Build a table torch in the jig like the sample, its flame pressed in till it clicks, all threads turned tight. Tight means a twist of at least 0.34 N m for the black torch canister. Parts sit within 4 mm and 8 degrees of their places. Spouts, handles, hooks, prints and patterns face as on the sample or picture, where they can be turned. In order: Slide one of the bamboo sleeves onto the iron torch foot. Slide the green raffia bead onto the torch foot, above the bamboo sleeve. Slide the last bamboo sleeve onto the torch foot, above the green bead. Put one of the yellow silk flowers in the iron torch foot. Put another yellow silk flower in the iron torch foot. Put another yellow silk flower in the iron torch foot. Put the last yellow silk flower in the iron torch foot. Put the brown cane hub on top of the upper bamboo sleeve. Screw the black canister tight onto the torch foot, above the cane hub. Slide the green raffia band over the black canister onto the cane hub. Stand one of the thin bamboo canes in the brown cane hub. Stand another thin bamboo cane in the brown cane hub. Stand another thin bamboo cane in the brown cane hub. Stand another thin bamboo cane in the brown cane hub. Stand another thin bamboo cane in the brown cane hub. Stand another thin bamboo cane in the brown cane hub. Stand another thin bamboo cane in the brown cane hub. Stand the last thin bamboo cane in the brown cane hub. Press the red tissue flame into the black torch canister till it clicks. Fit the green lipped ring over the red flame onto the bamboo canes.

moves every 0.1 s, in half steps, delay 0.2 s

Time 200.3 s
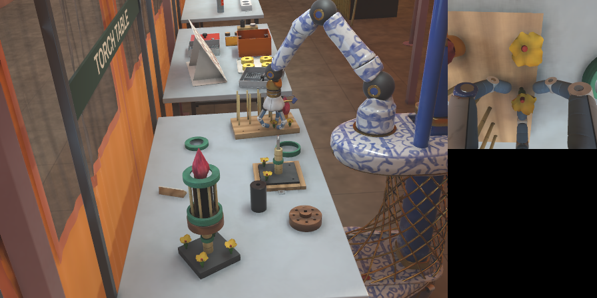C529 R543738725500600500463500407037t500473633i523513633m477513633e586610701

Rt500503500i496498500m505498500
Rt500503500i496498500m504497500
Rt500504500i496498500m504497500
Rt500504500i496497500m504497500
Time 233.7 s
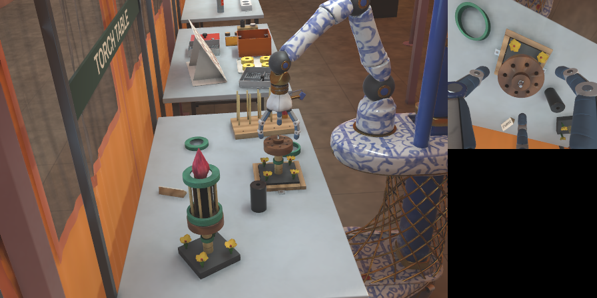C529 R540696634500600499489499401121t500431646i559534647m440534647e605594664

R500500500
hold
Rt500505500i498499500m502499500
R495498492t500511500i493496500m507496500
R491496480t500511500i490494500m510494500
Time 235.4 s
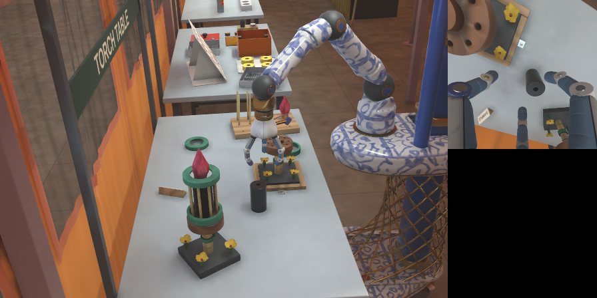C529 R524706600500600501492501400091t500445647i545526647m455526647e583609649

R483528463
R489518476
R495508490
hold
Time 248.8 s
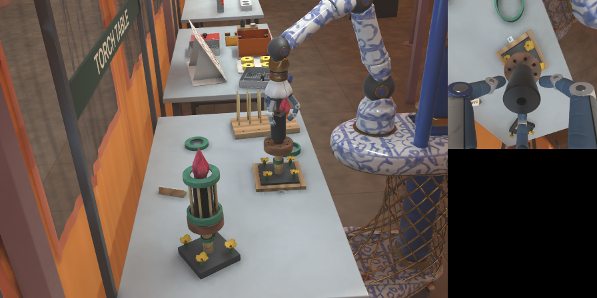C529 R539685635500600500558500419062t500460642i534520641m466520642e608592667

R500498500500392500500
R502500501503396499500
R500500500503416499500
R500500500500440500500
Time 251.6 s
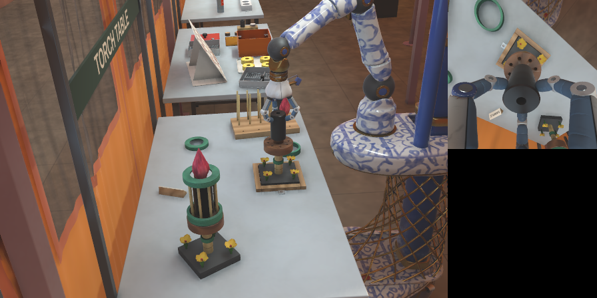C529 R539685635500600500502500400049t500466639i528515634m472516634e609592666

R502498501497612501500
R502498501497614501500
R502498501499614502500
R503498499499612502500i492496497m510496495
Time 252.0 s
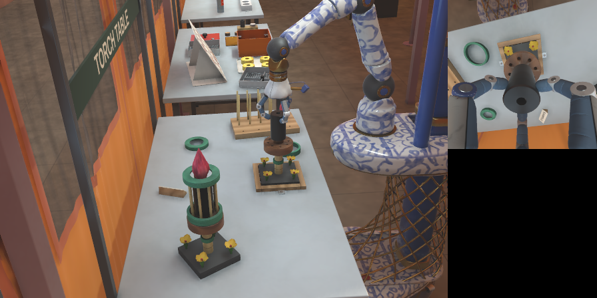C529 R539685635500600500429500430049t500466639i527515634m472516634e609592665

R503498499499612502500
R503498499499614502500
R503498499499614502500
R503498499498612503500
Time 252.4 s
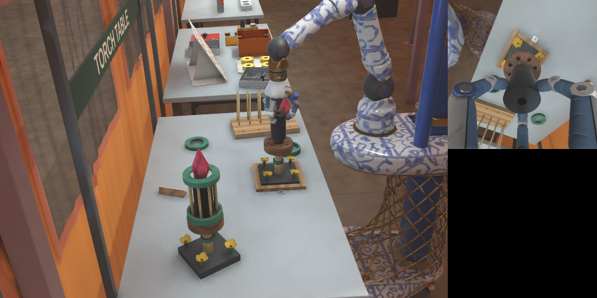C529 R539685635501600500400501504049t500466639i528516634m473517634e609592664

R504498498499612502500
R502498497499614502500
R501498498499612502500m508494495
R501498498499612502500
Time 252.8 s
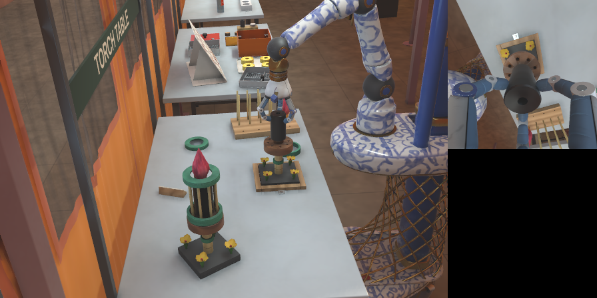C529 R539685635501600500435501576049t500467639i528516635m473517634e610592663

R501498498499614502500
R501498498499614502500
R501498498499612502500
R501496498500608500500
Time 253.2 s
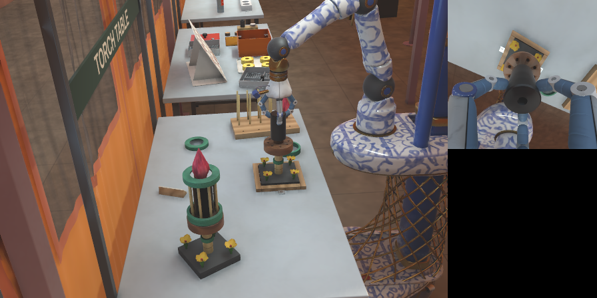C529 R539685635500600499512500599049t500467639i528516635m473517634e610592662

R499496497500590500500
R499498497500566500500
R501498498500536500500
hold
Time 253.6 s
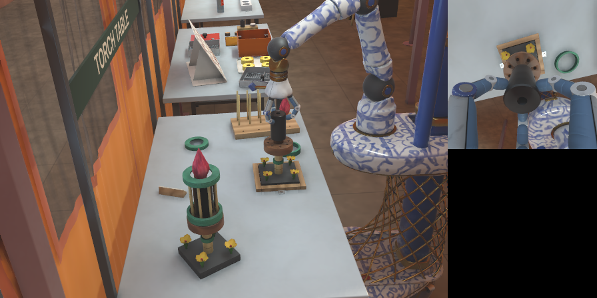C529 R539685635500600500573500568049t500466639i528516635m473516634e611592661

R501496498500502500500
hold
hold
R498498499500496500500i493497497m506496497
R498498499500490500500t500501500i497499499m502499499
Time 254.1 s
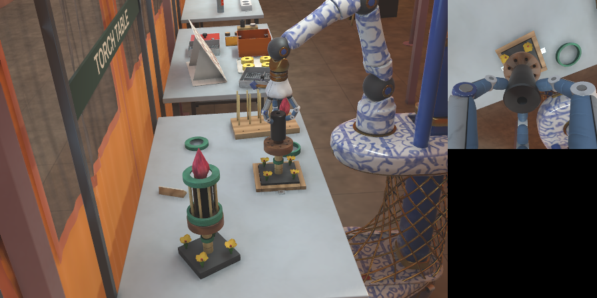C529 R539685635500600500580500560049t500466639i528515635m473516634e611592661

R500496500500474500500t500499501i500500501m500500501
R501498498500452500500i501500502m499501502
R501498498501426498500t500497503i502500503m499501503
R500500500503406499500i502500503m499501503
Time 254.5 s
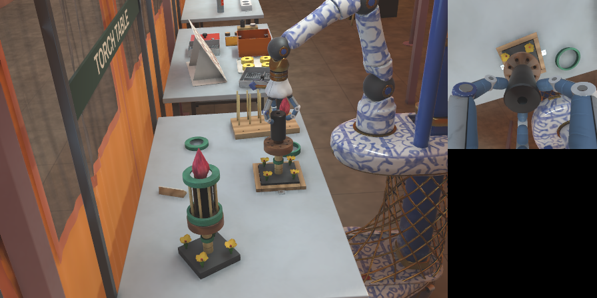C529 R539685635500600500571500570051t500465640i529517636m472517635e611592661

R497500501503396499500t500496504i503500505m497502505
R500500500501394498500
R500500500501392498500t500498500i502501502m497501503
R500500500501392498500t500500498i501501500m498501501
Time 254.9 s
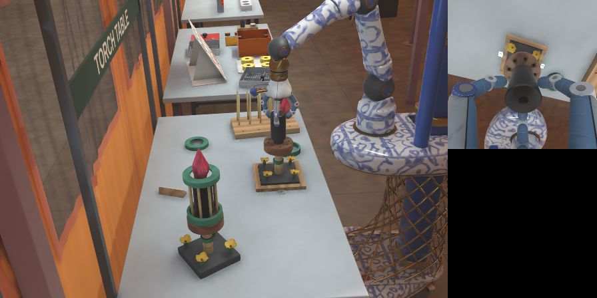C529 R539685635500600500511500599058t500462644i533518640m469519639e611592661

R500500500501392498500
R502500501501394498500t500499499i500501500m499500500
R502500501501394498500t500499499i500501500
R500498500500394500500
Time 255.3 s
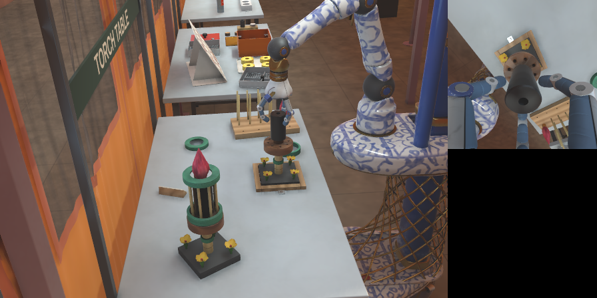C529 R539685635500600500438500579061t500461642i534519641m467520641e610592662

R499498502501394498500
R500500500501392498500
R500500500501392498500
R500500500501394498500
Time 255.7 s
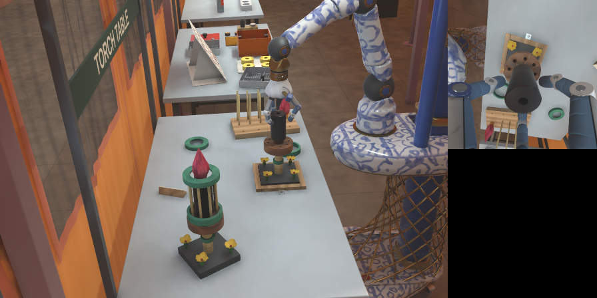C529 R539685635500600500401500513062t500460641i534519641m467519641e610592663

R500500500501394498500
R500500500501394498500
R500500500501392498500
R500500500500392500500
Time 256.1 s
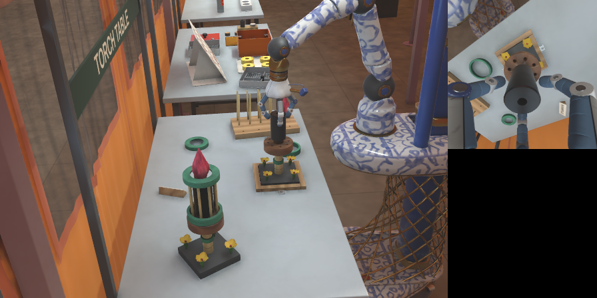C529 R539685635500600500420500440062t500460641i534520641m466519641e609592664

R499500502500394500500
R499498502503394499500
R500498500503394499500
R501500498501394498500
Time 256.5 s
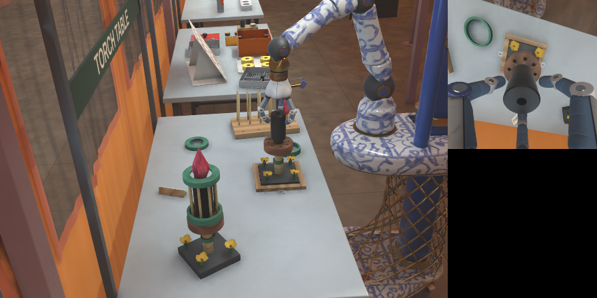C529 R539685635500600500485500401062t500460641i534520641m466519641e609592665

R500500500501392498500
R500500500501394498500
R500500500501394498500e496502514
R502500501500394500500
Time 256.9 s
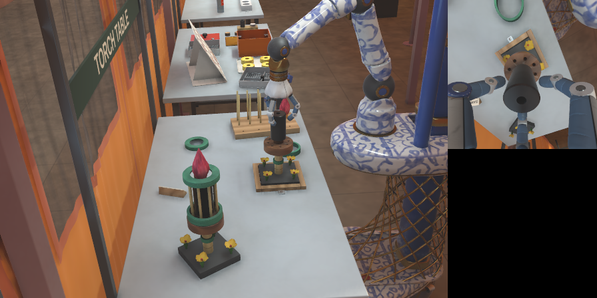C529 R539685635500600500559500419062t500460641i534520641m466519641e609592666

R499500502500392500500
R500500500503396499500
R500500500503416499500
R500500500500438500500
